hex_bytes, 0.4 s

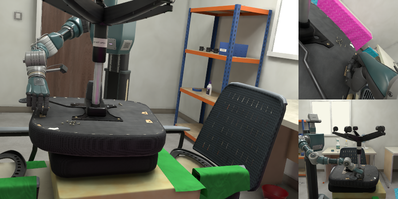R -354 326 1061, 3 100 -8, 44 -9 -89, 0, tips 15 36 106, 20 55 108, 7 45 74, -10 41 66, -22 39 60. Camera 1144, 2 21 98, 99 -11 0

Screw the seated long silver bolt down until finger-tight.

7FF7FF800800800800FC08097B48177E685F819800800800800800800800800800
